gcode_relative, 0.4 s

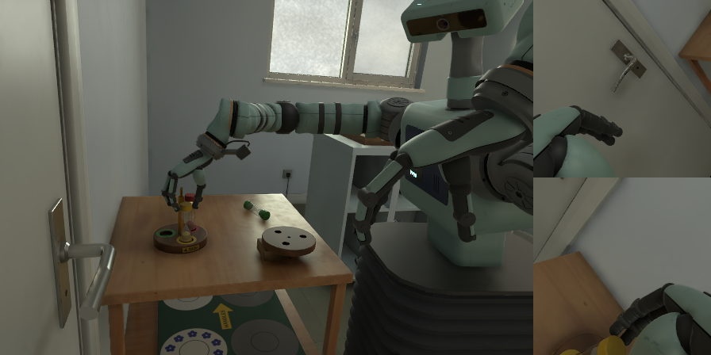R 611 4 100, 0 0 -100, 95 33 0, 25, tips 13 20 105, 18 57 106, 3 58 105. L 356 434 253, 0 0 -100, -100 0 0, 81, tips 13 10 103, 18 -89 104, 3 -90 105. Base. Camera 526 727 384, -10 -95 -29, -99 9 8

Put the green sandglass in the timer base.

T1 G91 G1 X-19.5 Y-22.4 Z45.9 A3.8 B1.8 C1.5 S45.8
T1 M100 (thumb) -0.1 -6.7 0.0
T1 M100 (index) 0.0 7.9 0.0
T1 M100 (middle) 0.0 7.8 0.0
